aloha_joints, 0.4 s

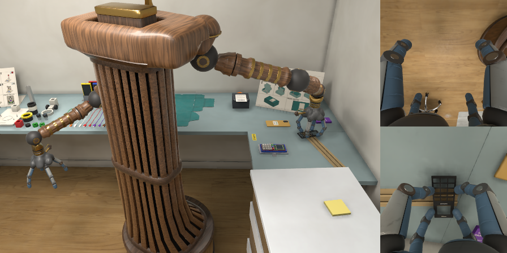R joints 61 75 -113 59 88 -62 3, 688 -629 809, 0 0 -100, 100 -2 0, 73, tips 0 -44 179, 49 1 179, 1 49 179, -49 0 179. L joints 88 35 85 75 -35 -80 -1, -333 622 663, 0 0 -100, 96 -27 0, 195, tips 0 110 179, 110 0 179, 0 -110 179, -110 0 179. Torso joints 437. Base. Camera -1053 -931 1866, 70 48 -52, 54 -84 -4
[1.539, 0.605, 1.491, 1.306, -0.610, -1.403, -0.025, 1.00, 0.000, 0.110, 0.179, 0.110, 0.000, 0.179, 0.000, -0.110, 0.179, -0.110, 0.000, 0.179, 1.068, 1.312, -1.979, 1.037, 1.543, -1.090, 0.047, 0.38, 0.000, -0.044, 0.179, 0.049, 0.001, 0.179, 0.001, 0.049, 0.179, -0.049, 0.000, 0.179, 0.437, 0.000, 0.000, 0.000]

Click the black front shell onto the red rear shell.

[1.539, 0.605, 1.490, 1.306, -0.611, -1.403, -0.025, 1.00, 0.000, 0.110, 0.179, 0.110, 0.000, 0.179, 0.000, -0.110, 0.179, -0.110, 0.000, 0.179, 1.069, 1.312, -1.979, 1.037, 1.543, -1.089, 0.047, 0.29, 0.000, -0.041, 0.177, 0.042, 0.000, 0.177, 0.000, 0.040, 0.177, -0.040, 0.000, 0.177, 0.437, 0.000, 0.000, 0.000]
